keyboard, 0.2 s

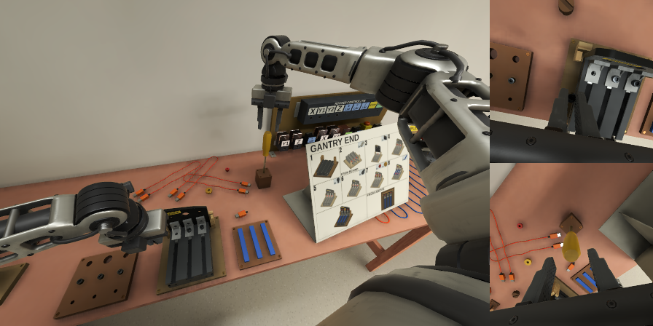R 79 257 496, 0 100 0, 96 0 -28, 46. L -232 421 195, -5 98 20, 97 0 24, 11. Base. Camera 538, 0 64 76, 100 0 0

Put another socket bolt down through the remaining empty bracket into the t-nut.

L> d19 f8 w24 x3
